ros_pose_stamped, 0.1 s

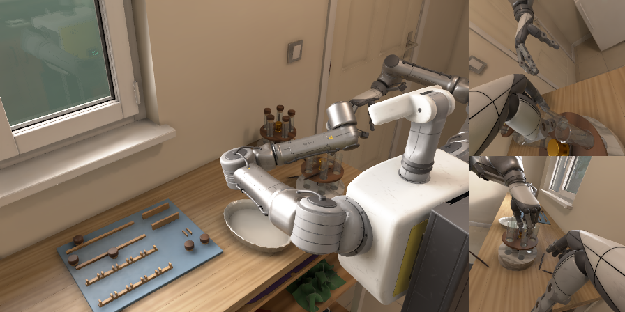R 559 -367 1025, -24 28 -93, 35 92 18, 104, tips 9 -10 133, 25 112 135, 6 113 135, -11 113 131. L 502 -192 1010, 18 6 -98, -64 77 -7, 7, tips 17 -38 132, 16 -73 135, 7 -49 68, -11 -47 60. Base. Camera -424 741 1799, 73 -42 -54, -51 -86 -1
right_pose: {position: {x: 0.5593, y: -0.3665, z: 1.0250}, orientation: {x: -0.162, y: -0.969, z: -0.119, w: 0.146}}
right_gripper: {position: 0.1037}
right_thumb: {thumb_x: 0.0088, thumb_y: -0.0100, thumb_z: 0.1331}
right_index: {index_x: 0.0249, index_y: 0.1123, index_z: 0.1349}
right_middle: {middle_x: 0.0065, middle_y: 0.1127, middle_z: 0.1353}
right_ring: {ring_x: -0.0113, ring_y: 0.1131, ring_z: 0.1313}
left_pose: {position: {x: 0.5016, y: -0.1915, z: 1.0096}, orientation: {x: -0.342, y: 0.935, z: -0.002, w: 0.096}}
left_gripper: {position: 0.0066}
left_thumb: {thumb_x: 0.0167, thumb_y: -0.0382, thumb_z: 0.1323}
left_index: {index_x: 0.0158, index_y: -0.0733, index_z: 0.1351}
left_middle: {middle_x: 0.0068, middle_y: -0.0487, middle_z: 0.0676}
left_ring: {ring_x: -0.0107, ring_y: -0.0468, ring_z: 0.0604}
base: {forward: 0.0000, left: 0.0000, turn_left: 0.000}

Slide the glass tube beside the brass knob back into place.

right_pose: {position: {x: 0.5593, y: -0.3671, z: 1.0250}, orientation: {x: -0.162, y: -0.969, z: -0.119, w: 0.146}}
right_thumb: {thumb_x: 0.0088, thumb_y: -0.0099, thumb_z: 0.1331}
right_index: {index_x: 0.0249, index_y: 0.1122, index_z: 0.1349}
right_middle: {middle_x: 0.0065, middle_y: 0.1127, middle_z: 0.1354}
right_ring: {ring_x: -0.0114, ring_y: 0.1130, ring_z: 0.1314}
left_pose: {position: {x: 0.4986, y: -0.1935, z: 1.0017}, orientation: {x: -0.338, y: 0.937, z: 0.003, w: 0.092}}
left_gripper: {position: 0.0000}
left_thumb: {thumb_x: 0.0214, thumb_y: -0.0760, thumb_z: 0.1117}
left_index: {index_x: 0.0253, index_y: -0.0268, index_z: 0.1114}
left_middle: {middle_x: 0.0068, middle_y: -0.0492, middle_z: 0.0680}
left_ring: {ring_x: -0.0107, ring_y: -0.0469, ring_z: 0.0604}
base: {forward: -0.0001, left: -0.0001, turn_left: 0.000}
